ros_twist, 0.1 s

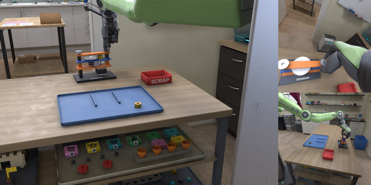R 642 -500 987, 4 14 -99, 41 -90 -11, 15, tips 15 26 124, 15 69 125, 7 43 73, -10 40 65. Base. Camera -135 445 1245, 51 -78 -36, -84 -54 -1

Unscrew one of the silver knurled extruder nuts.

twist: {linear: {x: -0.006, y: -0.001, z: -0.007}, angular: {x: 0.17, y: -1.18, z: -1.17}}
gripper: {position: 0.011}
thumb: {thumb_x: 0.004, thumb_y: 0.016, thumb_z: 0.000}
index: {index_x: 0.001, index_y: -0.036, index_z: 0.001}
middle: {middle_x: 0.000, middle_y: 0.000, middle_z: 0.000}
ring: {ring_x: 0.000, ring_y: 0.000, ring_z: 0.000}
cmd_vel: {linear: {x: 0.000, y: 0.000}, angular: {z: 0.00}}
